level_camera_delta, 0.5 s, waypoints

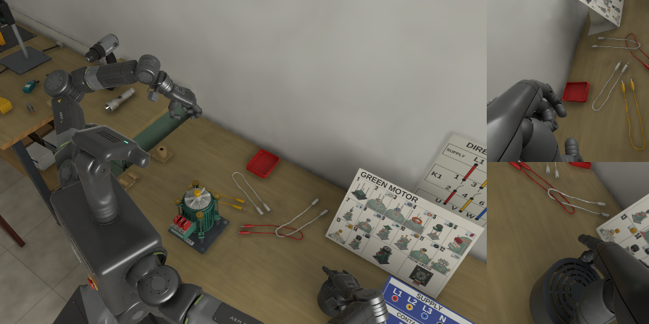R 346 1149 452, -10 99 -3, -9 2 100, 96, tips 0 -6 122, 26 138 103, 4 112 125, -13 111 120, -36 120 90. L -156 874 962, 0 100 0, -100 0 -10, 18, tips 17 -24 106, 17 -70 108, 6 -44 74, -10 -40 66, -21 -39 60. Base. Camera 1225, 4 75 66, 100 -5 0

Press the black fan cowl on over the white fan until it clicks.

R438410538500481500500t500518503i500500500m499491502r501490503l499502497 L499500500500500500501t500500500i500500500m500500500r500500500l500500499 B500500500
